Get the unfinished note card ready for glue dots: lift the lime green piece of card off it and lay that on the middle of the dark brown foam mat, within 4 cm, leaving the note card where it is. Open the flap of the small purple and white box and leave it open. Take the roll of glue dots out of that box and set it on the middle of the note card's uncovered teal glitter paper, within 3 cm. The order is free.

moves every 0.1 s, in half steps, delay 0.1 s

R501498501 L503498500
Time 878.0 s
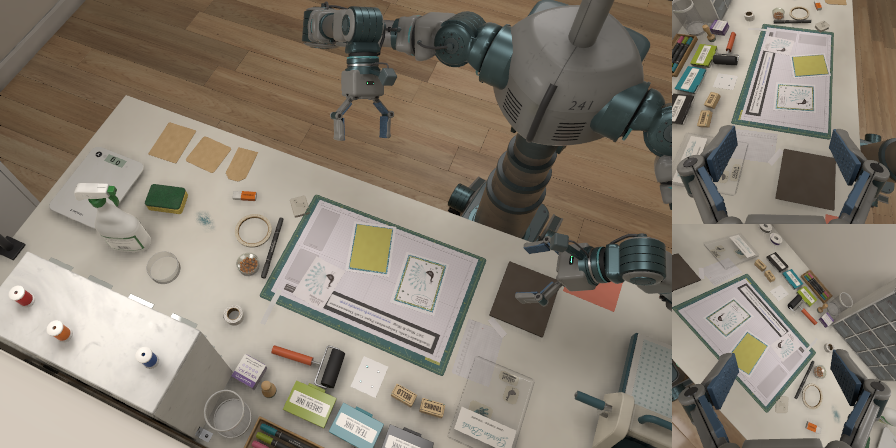C561 R506737429499565424415460467096e486754526 L583762365430568521530502595096e679780357

B499497500
R504496502 B496488501
B491476503
B487464504
B483454505
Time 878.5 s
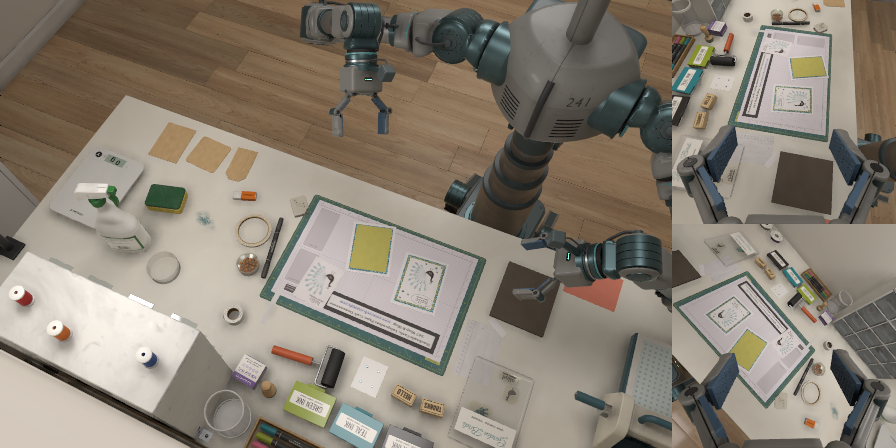C561 R503736434499565424415459466096e480755532 L580762371429567521529501596096e673779365

B481446505
B479442506
B478440506
R503498503 B478441506
B479444506
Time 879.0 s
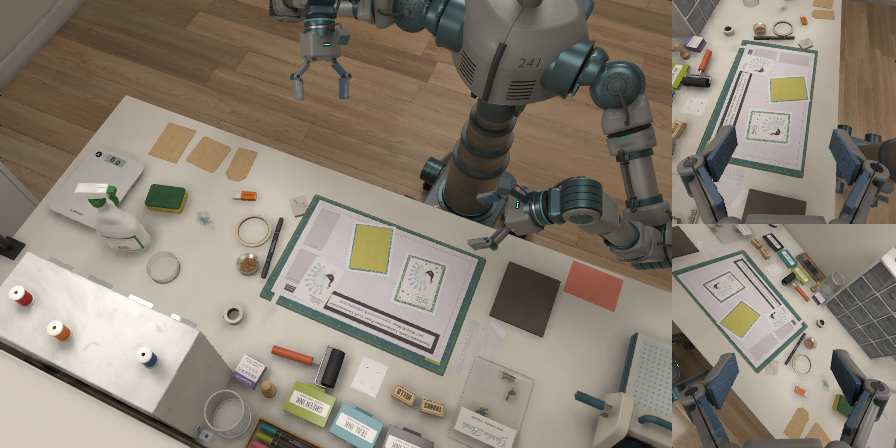C561 R482737460501565424415460465096e459755556 L559761399429568519527502596096e656779393

L506498498 B481449505
B484457504
B488466503
B491477502
B496488501
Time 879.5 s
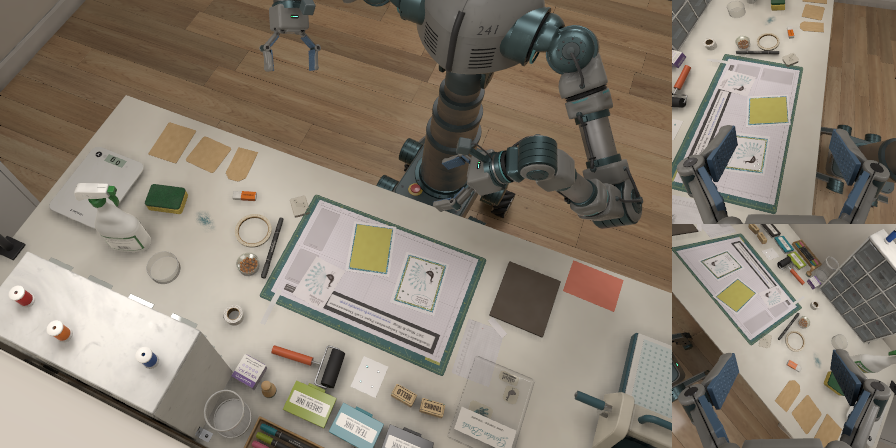C561 R468738477502565424416460464096e443753573 L546761417429568518526502597096e645780413

hold
hold
hold
hold
hold
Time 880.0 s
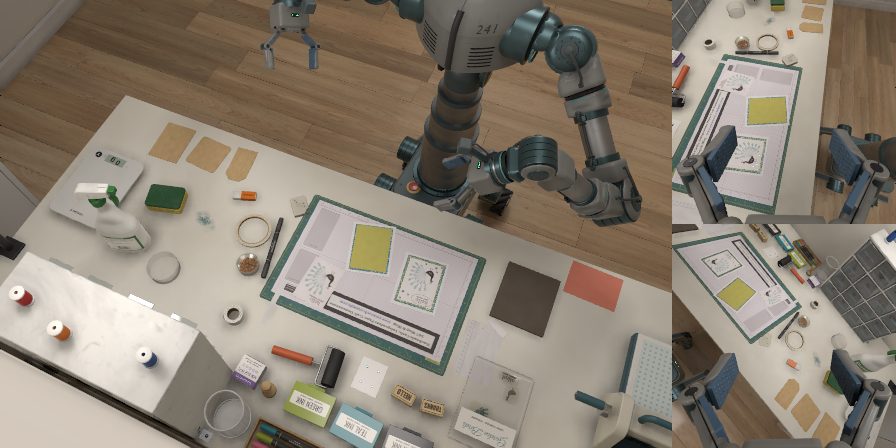C561 R469737476502565424416459463096e443753573 L548762416429568518526501597096e644780413

hold
hold
hold
hold
L506496500504498496500
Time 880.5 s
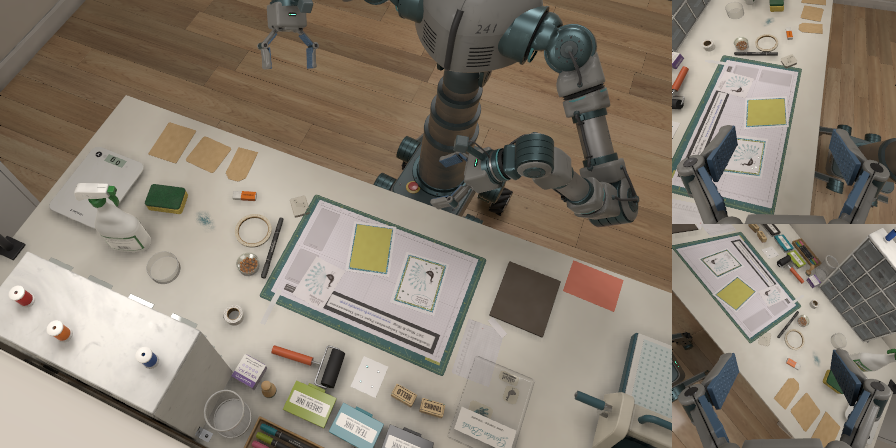C561 R468737477502565424416460463096e443754573 L547762417429568518526502597096e643779413

L506496500512498489500
L504496499518496481500
L504494499523494477500
L506492500526492475500
L507492502526490475500
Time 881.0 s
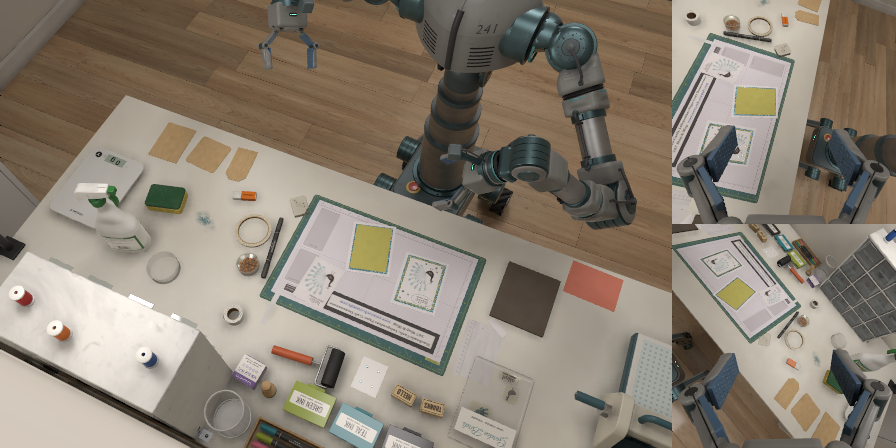C561 R468737477502565424416460463096e443754573 L548761417440576527520481596096e638774409

L505494503526488475500e487464479
L504494504526486475500
L504494504523484475500e491466484
L502494506521484476500e500460484
L502494506523482477500
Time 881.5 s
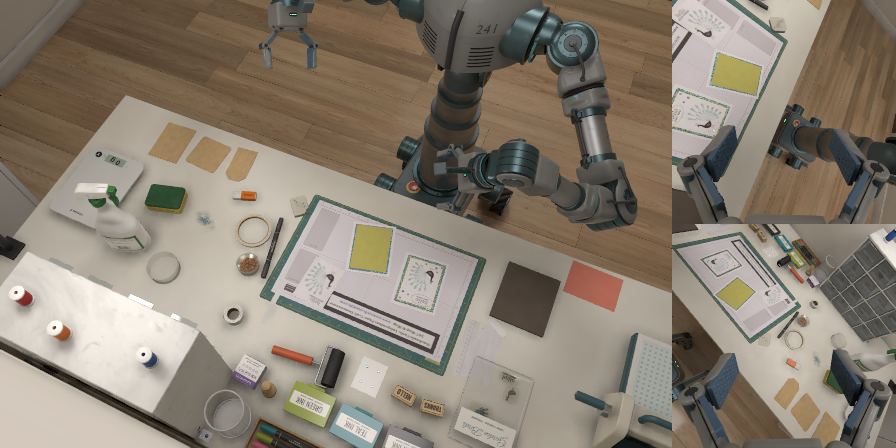C561 R468737477502565424416460463096e443754573 L548760418455581538499457590096e636765404

L501496507521480479500
L498498507520478477500
L497498508518476478500
L495500510516476478500
L495502510516474478500
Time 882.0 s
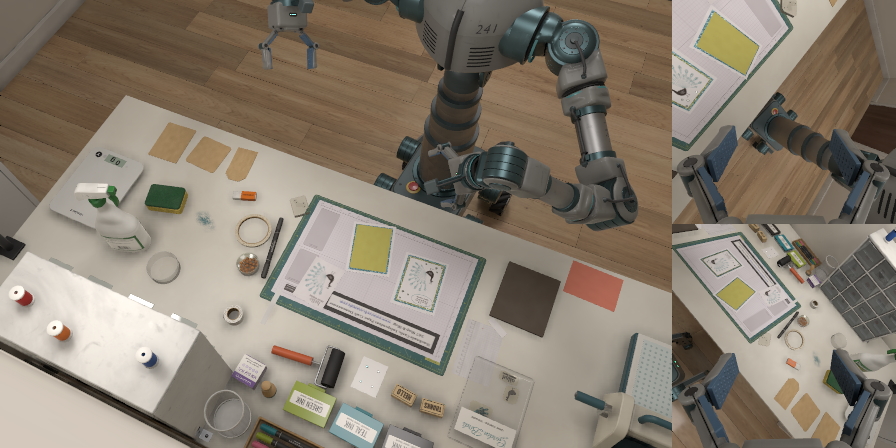C561 R468737477502565424416460463096e443754573 L547760419464582544470445578096e632762402

L494502511514472480500
L491504511511472482500
L488508511508470482500
L488510511507468481500
L487514509504468480500
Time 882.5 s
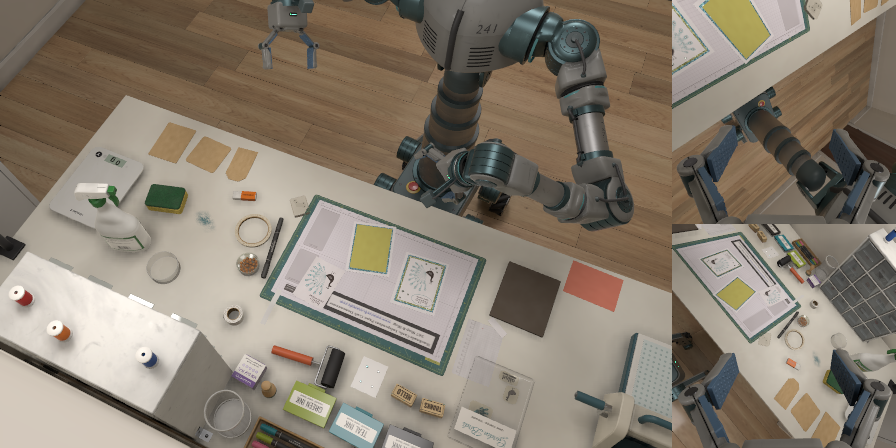C561 R468737477502565424416460463096e443754573 L543763422467584543440447560096e629760401

L484518509501468483500
L480524507498468483500
L478528506495468483500
L477532504493468483500
L474536501488468484500
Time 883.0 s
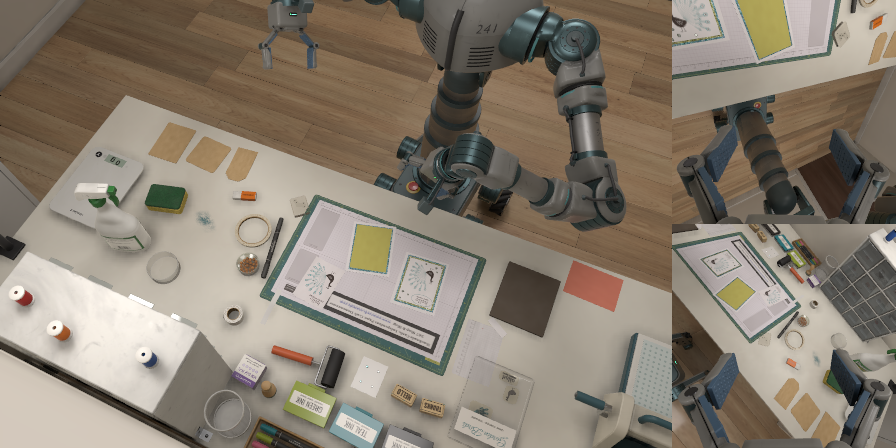C561 R468737477502565424416460463096e443754573 L537770424471591531417460539096e623759401

L470544497484470485500
L469552492482472486500
L465560488478474487500
L463566485474476486500
L460574479470480487500
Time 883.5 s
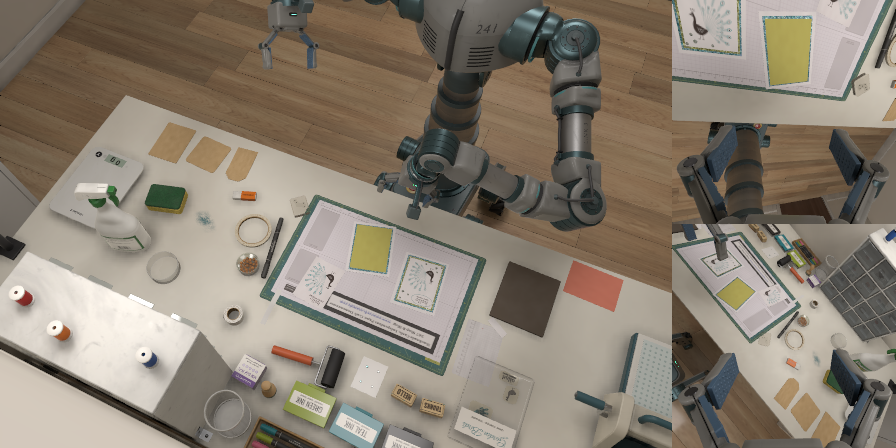C561 R468737477502565424416460463096e443754573 L528786421479598507405478521096e613761402

L459580472468484488500
L458584468467490489500
L460586463464494489500
L463582464465498491500
L468570467471500494500
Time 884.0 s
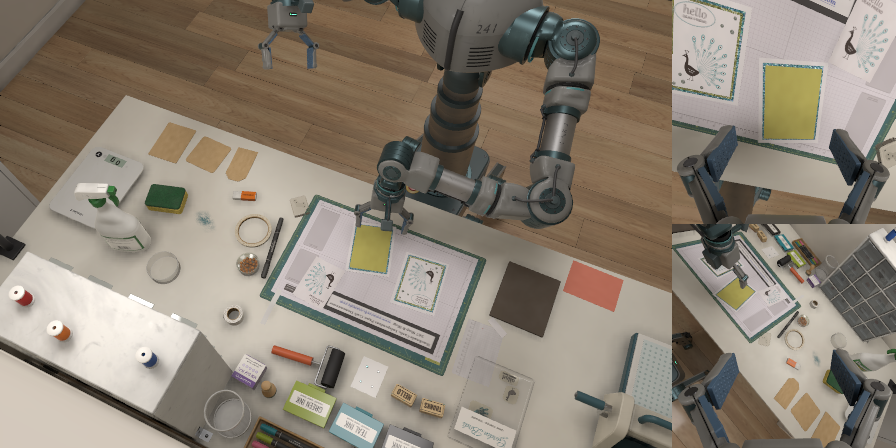C561 R468737477502565424416460463096e443754573 L516809412491596475401495516096e599765406

L476554473478502496500
L486538481483502496500
L494520490
hold
hold
